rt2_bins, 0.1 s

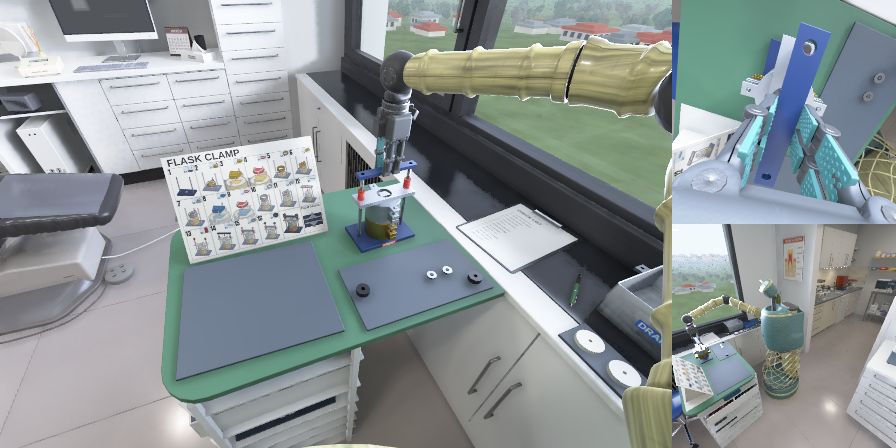R 850 -214 248, 0 0 -100, -95 -31 0, 26. Base. Head -5 40. Camera 135 -8 657, 76 -7 -64, -9 -100 0

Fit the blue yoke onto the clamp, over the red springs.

0 128 129 126 128 128 128 255 128 128 128 128 128
